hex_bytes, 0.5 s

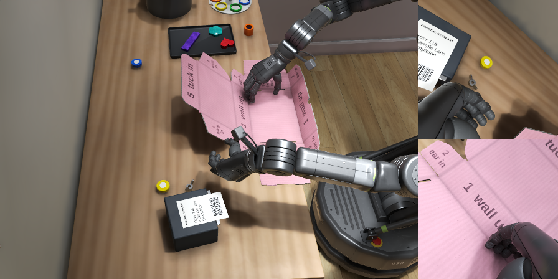R 179 1019 1001, 0 100 -1, -92 -1 -38, 71, tips 15 5 125, 22 90 125, 3 92 125, -12 91 122, -28 92 108. L 35 914 700, -20 43 88, 67 -60 45, 32, tips 15 -23 125, 21 -70 126, 4 -70 125, -13 -71 122, -28 -73 109. Base. Camera 1836, 0 78 63, 100 0 0

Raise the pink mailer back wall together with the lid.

7FD8007B98008008003D87F27B07F87F982080081D8128088008218007FF8197F18178008328068047EFAA4800800800800800800800800800800800800800800800800800800
